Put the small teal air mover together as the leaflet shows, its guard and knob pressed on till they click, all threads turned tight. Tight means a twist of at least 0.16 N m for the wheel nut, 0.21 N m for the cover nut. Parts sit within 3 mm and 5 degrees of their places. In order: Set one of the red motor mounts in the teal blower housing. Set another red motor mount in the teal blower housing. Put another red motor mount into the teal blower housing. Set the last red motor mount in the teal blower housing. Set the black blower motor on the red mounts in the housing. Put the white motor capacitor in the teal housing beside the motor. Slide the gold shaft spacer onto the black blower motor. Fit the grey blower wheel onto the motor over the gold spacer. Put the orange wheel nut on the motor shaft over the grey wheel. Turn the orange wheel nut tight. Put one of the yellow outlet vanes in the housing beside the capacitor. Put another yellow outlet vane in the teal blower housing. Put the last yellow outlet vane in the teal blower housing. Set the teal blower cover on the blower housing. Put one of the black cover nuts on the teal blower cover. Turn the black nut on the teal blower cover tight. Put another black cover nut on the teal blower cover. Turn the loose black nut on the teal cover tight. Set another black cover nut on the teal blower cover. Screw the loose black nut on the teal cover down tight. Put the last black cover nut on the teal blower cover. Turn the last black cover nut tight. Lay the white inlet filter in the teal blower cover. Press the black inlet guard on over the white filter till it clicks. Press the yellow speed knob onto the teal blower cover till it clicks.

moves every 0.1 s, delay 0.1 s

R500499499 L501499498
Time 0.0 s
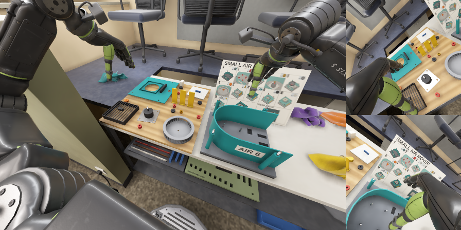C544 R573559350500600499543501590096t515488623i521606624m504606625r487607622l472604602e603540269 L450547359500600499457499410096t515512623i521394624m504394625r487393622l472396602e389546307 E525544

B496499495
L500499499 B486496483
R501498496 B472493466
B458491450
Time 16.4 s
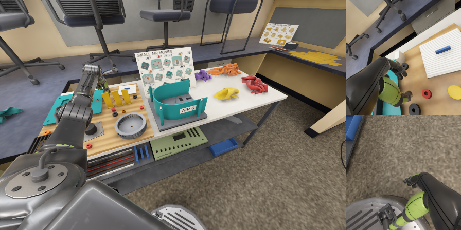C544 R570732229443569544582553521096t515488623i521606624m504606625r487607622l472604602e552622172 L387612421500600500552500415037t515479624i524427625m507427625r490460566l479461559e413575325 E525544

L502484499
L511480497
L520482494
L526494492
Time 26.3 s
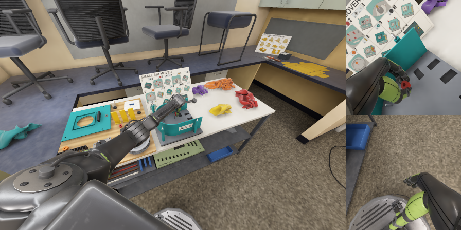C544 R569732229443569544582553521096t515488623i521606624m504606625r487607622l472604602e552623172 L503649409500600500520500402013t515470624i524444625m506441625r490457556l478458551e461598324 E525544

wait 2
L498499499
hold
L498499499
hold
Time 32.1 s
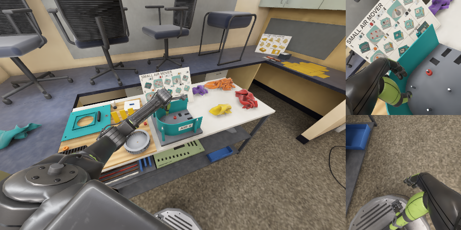C544 R570732229443569544582553521096t515488623i521606624m504606625r487607622l472604602e552622172 L487633397500600501513501401037t515479624i523427625m507427625r490460566l479461560e434602320 E525544

L472464476499504500500
L472465477499504500500
L474467478499504500500
L478471482499504500500
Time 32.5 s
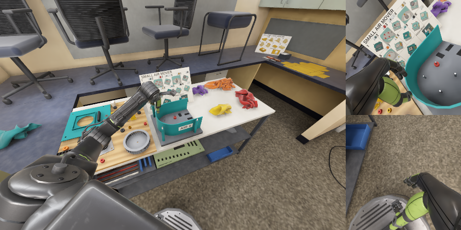C544 R570732229443569544582553521096t515488623i521606624m504606625r487607622l472604602e552622172 L474616385500600501506501400037t515479624i523427625m507427625r490460566l479461560e420599317 E525544

L484478486
L490486492
L496494496500501500500
hold
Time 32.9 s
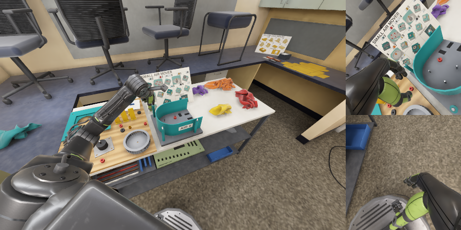C544 R570732230443569544582553521096t515488623i521606624m504606625r487607622l472604602e552622172 L466606379500600500503500400037t515479624i523427625m507427625r490460566l479461560e413595316 E525544

L501499500
hold
Le504502501
L501499500e513513499
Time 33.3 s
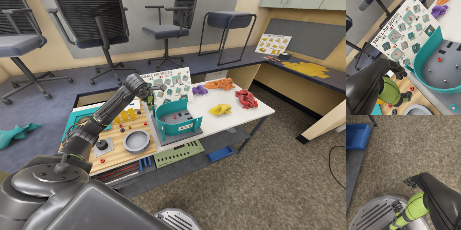C544 R570732229443569544582553521096t515488623i521606624m504606625r487607622l472604602e552622172 L466606379500600501502501400037t515479624i523427625m507427625r490460566l479461560e412595315 E525544

Le521521497
Le524522496
Le525520496
Le520515497
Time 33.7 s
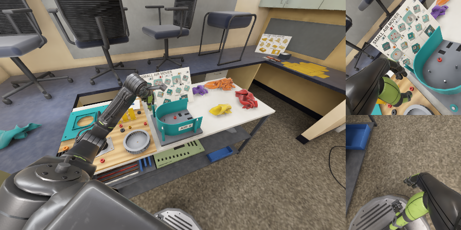C544 R570732229443570544582553521096t515488623i521606624m504606625r487607622l472604602e552622172 L466606379500600500502500400037t515479624i523427625m507427625r490460566l479461560e419602314 E525544

hold
L500499500
hold
hold
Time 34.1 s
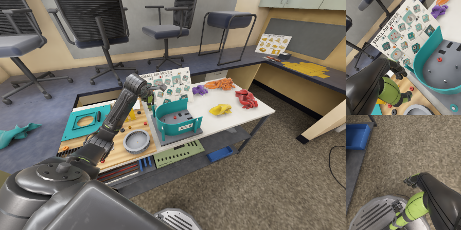C544 R570732229443569544582553521096t515488623i521606624m504606625r487607622l472604602e552622172 L466606379500600500502500400037t515479624i523427625m507427625r490460566l479461560e424606313 E525544

L499499499
L494502494
L487505488
L478509482500501500500
L471512476500502500500
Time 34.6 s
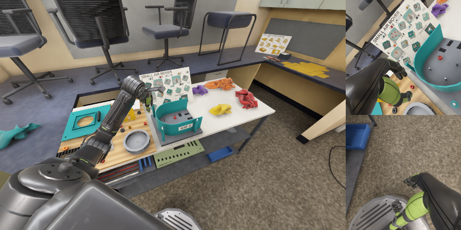C544 R569732229443569544582553521096t515488623i521606624m504606625r487607622l472604602e552622172 L463607377500600500502500400037t515479624i523427625m507427625r490460566l479461560e421607311 E525544

L466514471499503500500
L465515469499503500500
L464515469500502500500
L464515470500502500500e480510451
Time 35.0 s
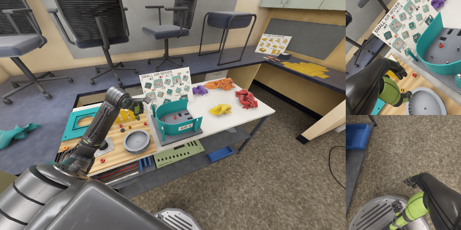C544 R570732229443569544582553521096t515488623i521606624m504606625r487607622l472604602e552622172 L452612367500600500498500400037t515479624i523427625m507427625r490460566l479461560e409610296 E525544

L464515470499502501500e486510449
L464516470499502501500e489508448
L464516470500503501500
L465516470500503500500
